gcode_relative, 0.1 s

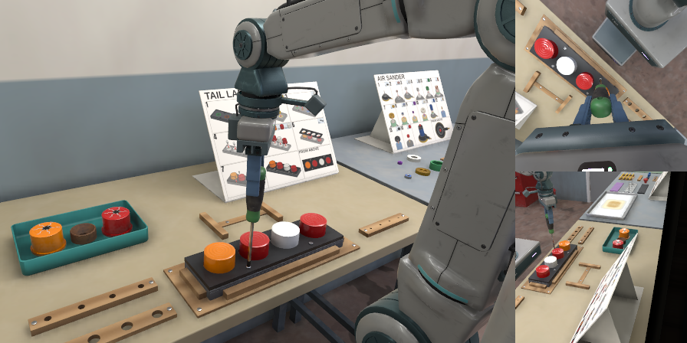R 367 34 1071, 0 -1 -100, -73 68 -1, 31. Base. Camera -117 388 1351, 74 -55 -40, -57 -82 6

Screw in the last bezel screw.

G91 G1 X0.0 Y0.0 Z0.0 A0.0 B0.0 C0.0 S21.4
